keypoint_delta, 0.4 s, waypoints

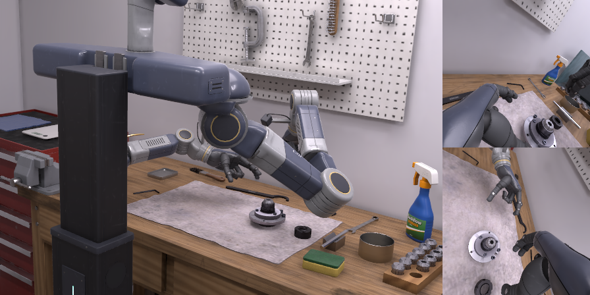R 225 490 1603, 15 98 -10, -22 13 97, 61, tips 15 9 124, 24 86 126, 7 85 126, -10 40 66, -21 39 60. L 97 560 1750, 51 47 -72, -81 0 -58, 93, tips 15 7 124, 24 -101 125, 7 -101 125, -10 -40 66, -22 -39 59. Base. Camera 677, 1 26 97, 100 -4 0

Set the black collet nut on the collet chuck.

R537526467507506526468498502t500500500i500499500m500500499r500500500l500500499 L500500500500500500500500500t500500500m500500500r500500500l500500500 B500500500
